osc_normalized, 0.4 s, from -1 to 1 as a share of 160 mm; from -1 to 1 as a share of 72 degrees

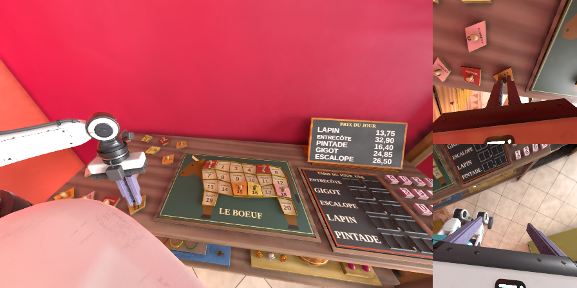R 335 -382 269, 0 0 -100, 0 -100 0, 128. L 195 420 28, -12 -13 -98, 74 -67 -1, 12. Base. Head 36 38. Camera 140 51 467, 64 46 -62, 59 -81 0

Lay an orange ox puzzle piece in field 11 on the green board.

[0.000, 0.000, 0.000, 0.000, 0.000, 0.000, -1.00, 0.002, -0.003, 0.063, 0.000, 0.000, 0.000, 1.00, 0.000, 0.000, 0.000, 0.000, 0.000]
